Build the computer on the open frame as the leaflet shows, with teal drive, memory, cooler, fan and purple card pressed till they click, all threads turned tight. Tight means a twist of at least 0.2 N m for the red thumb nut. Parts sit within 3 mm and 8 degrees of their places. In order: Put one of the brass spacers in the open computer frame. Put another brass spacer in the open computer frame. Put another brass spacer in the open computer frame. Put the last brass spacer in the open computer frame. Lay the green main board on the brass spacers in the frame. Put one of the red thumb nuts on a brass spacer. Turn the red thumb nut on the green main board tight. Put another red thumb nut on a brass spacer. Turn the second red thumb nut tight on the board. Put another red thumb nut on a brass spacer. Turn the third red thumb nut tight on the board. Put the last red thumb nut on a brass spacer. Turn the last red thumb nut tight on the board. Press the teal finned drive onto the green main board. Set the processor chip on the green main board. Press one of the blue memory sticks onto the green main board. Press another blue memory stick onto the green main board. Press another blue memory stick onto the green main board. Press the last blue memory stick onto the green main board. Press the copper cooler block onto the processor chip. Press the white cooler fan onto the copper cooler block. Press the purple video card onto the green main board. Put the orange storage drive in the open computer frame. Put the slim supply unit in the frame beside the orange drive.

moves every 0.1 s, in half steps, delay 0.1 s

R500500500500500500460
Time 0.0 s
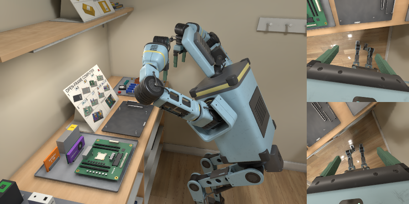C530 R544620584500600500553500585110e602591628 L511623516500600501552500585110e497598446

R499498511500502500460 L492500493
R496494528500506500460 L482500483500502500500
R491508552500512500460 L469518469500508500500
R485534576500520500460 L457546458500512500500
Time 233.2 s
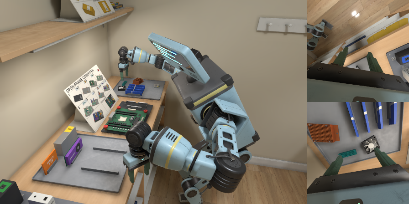C530 R443678662501600499477500403096e516637645 L489671399499600500418499442058e559630370

R488560541
R493562517
R494544506
R497522501
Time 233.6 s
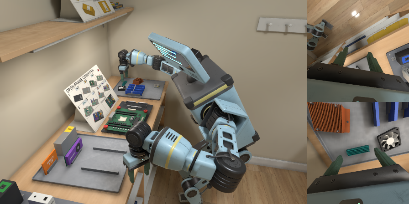C530 R441688671501600500479500402096e513639643 L489672399499600500418499442058e559630370

hold
hold
R499514497502498501500
R497526496
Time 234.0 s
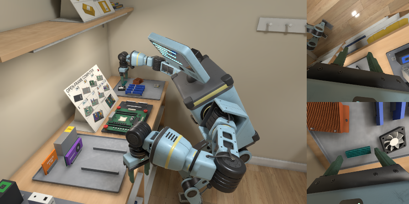C530 R441691671501600500480501402096e513640644 L489672399499600500418499442058e559630370

R498524499
R498512499
hold
hold
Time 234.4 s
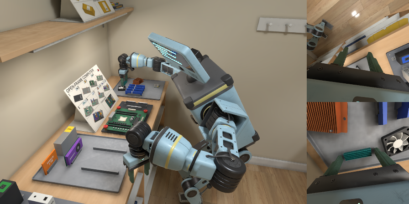C530 R441696671501600501480501402096e513642644 L489672399499600500418499442058e559630370

R500500500500500500460
R500500500500500500460
R500500500500500500460
R500500500500500500460
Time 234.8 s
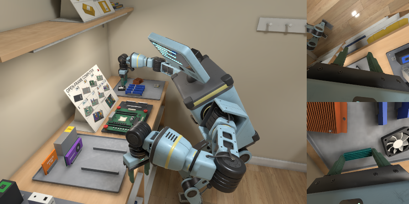C530 R441696671500600501480501402080e513641644 L489672399499600500418499442058e559630370

R500500500500500500490
R500500500500500500490
R500500500500500500490
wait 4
R502476501
R503452495500498500500
R509440468500486500500
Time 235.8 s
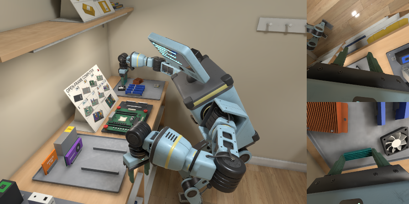C530 R441691670500600501481501402079e514640644 L488672399499600500418499442058e559630370

R518444436500472500500
R524460408500458500500
R529482392498448499500
R530494382499438497500
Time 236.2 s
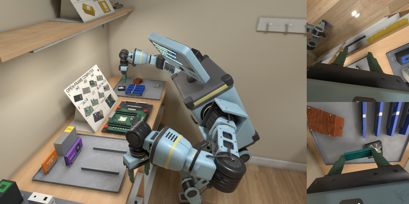C530 R445682656500600502504502400079e520638648 L489672399499600500418499442058e559630370

R529498379499430497500
R530500377498424499500
R531500375498420499500
R533500376498416499500e489492496
